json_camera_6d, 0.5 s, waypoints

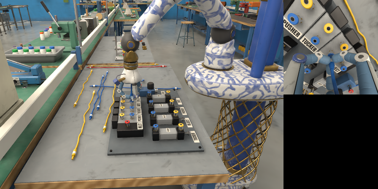R -45 21 922, 0 89 45, -38 -42 82, 7, tips 0 -9 128, 11 5 131, -12 5 130. Base. Camera 1309, -1 -89 -45
{"arm": {"position": [-0.045, 0.021, 0.922], "rotation": [-0.924, 0.176, -0.339, -0.382, -0.419, 0.824], "gripper": 0.007, "thumb": [0.000, -0.009, 0.128], "index": [0.011, 0.005, 0.131], "middle": [-0.012, 0.005, 0.130]}, "base": [0.000, 0.000, 0.000]}

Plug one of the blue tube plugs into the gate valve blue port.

{"arm": {"position": [-0.044, 0.034, 0.927], "rotation": [-0.924, 0.182, -0.337, -0.383, -0.416, 0.825], "gripper": 0.000, "thumb": [0.000, 0.002, 0.121], "index": [-0.011, -0.006, 0.111], "middle": [0.011, -0.005, 0.110]}, "base": [0.000, 0.000, 0.000]}
